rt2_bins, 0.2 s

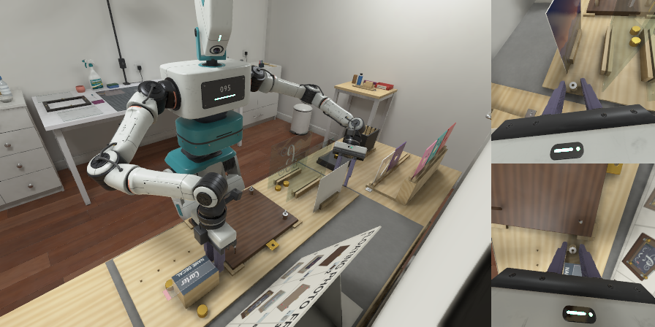R 511 -331 34, 0 0 -100, 100 -2 0, 31. L 540 296 28, 23 -65 -73, -95 -32 -1, 38. Base. Camera 864 -564 626, -61 58 -53, 68 74 3

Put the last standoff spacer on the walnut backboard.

0 128 128 120 128 128 128 194 128 128 128 128 128 128 179 128 128 128
